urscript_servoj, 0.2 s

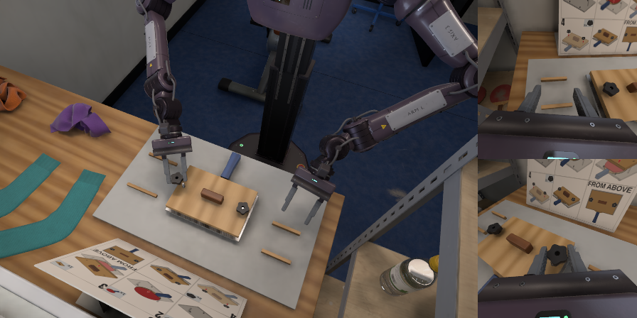R joints 16 47 -47 95 -12 -14 -133, 569 -148 112, 69 46 -56, 56 -83 1, 37. L joints 41 62 -88 108 14 -37 -106, 534 212 127, 79 -13 -59, -16 -99 0, 60. Torso joints 892. Base. Camera 902 170 910, -50 -19 -84, -40 92 3
servoj([0.2832, 0.8268, -0.8195, 1.6556, -0.2095, -0.2363, -2.3225]) # right
rq_move(170) # right
servoj([0.7089, 1.0878, -1.5403, 1.8882, 0.2436, -0.6488, -1.8555]) # left
rq_move(117) # left
set_torso([0.892])
set_base([0.000, 0.000, 0.0000])

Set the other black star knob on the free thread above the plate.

servoj([0.2893, 0.8166, -0.8366, 1.6400, -0.2196, -0.2098, -2.3449]) # right
rq_move(254) # right
